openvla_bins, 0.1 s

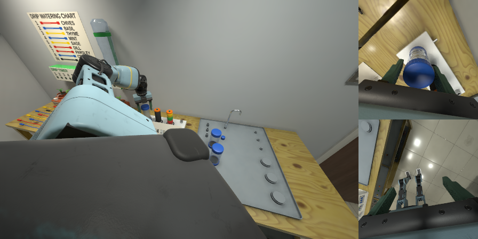R 292 289 57, 0 77 64, 41 58 -71, 110. L -236 -70 840, 1 77 64, 90 -29 33, 68. Base. Head 66 39. Camera 608, 0 -77 -63

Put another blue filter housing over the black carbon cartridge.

128 128 128 128 128 128 255 127 122 123 128 128 128 157 128 128 128 128 128
